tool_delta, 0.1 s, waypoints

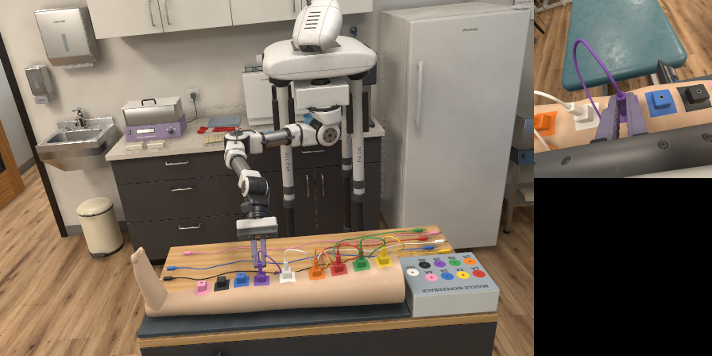R -85 695 972, 2 64 -77, -100 1 -1, 11. Base. Camera 1712, -4 42 91, 100 9 0

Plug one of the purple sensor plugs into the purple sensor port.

R496501503500498500489 B500500500
